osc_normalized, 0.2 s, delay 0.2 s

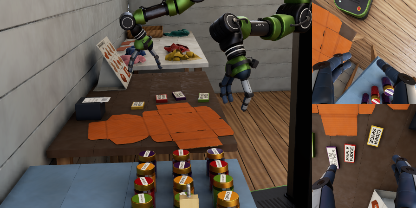R 598 -323 954, 0 0 -100, 100 0 0, 126, tips 0 -75 146, 12 74 147, -12 74 147. L 472 425 960, -1 -14 -99, -26 96 -13, 59, tips 0 39 145, 12 -37 146, -12 -37 146. Base. Camera 1015 1607 1326, -22 -94 -27, -97 25 -5

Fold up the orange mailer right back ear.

[0.000, 0.000, 0.000, 0.000, 0.000, 0.000, -1.00, 0.000, 0.000, 0.000, 0.000, 0.000, 0.000, 0.000, 0.000, 0.000, -0.003, 0.000, 0.001, 0.000, 0.000, 0.000, 0.06, 0.000, 0.000, 0.000, 0.000, 0.000, 0.000, 0.000, 0.000, 0.000, 0.152, 0.088, -0.054]
